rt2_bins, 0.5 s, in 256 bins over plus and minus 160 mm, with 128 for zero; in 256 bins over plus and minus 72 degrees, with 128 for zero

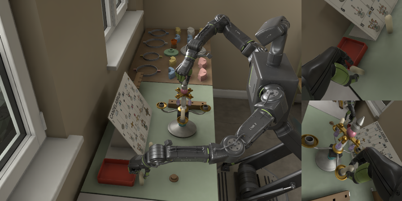R 443 -65 215, 2 6 -100, 50 86 6, 5, tips 16 34 124, 16 63 125, 7 45 63, -10 43 56, -22 42 51. L 605 468 71, 0 0 -100, -86 50 0, 19, tips 15 -23 124, 16 -70 125, 7 -43 74, -10 -41 66, -22 -39 60. Base. Camera 418 1376 1106, 12 -81 -57, -99 -14 -2

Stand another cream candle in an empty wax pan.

0 128 128 129 128 128 128 242 127 113 133 126 142 133 128 128 128 128 128 128 128 128 128 127 128 127 128 128 128 227 128 123 128 128 132 128 128 128 128 128 128 128 128 128 128 128 128 128
